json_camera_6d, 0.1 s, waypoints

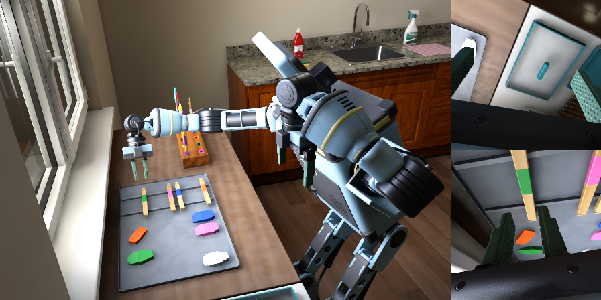R -326 103 1549, 13 99 1, 96 -13 25, 27. L 172 49 993, 6 88 47, 38 41 -83, 110. Base. Camera 903, -6 -88 -47
{"right": {"position": [-0.326, 0.103, 1.549], "rotation": [-0.248, 0.018, 0.969, 0.960, -0.126, 0.248], "gripper": 0.027}, "left": {"position": [0.172, 0.049, 0.993], "rotation": [0.922, -0.226, 0.316, 0.384, 0.412, -0.826], "gripper": 0.110}, "base": [0.000, 0.000, 0.000]}

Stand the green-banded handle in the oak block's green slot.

{"right": {"position": [-0.321, 0.145, 1.553], "rotation": [-0.182, 0.021, 0.983, 0.972, -0.149, 0.183], "gripper": 0.028}, "left": {"position": [0.172, 0.050, 0.994], "rotation": [0.922, -0.226, 0.315, 0.384, 0.414, -0.825], "gripper": 0.110}, "base": [0.000, -0.001, -0.001]}
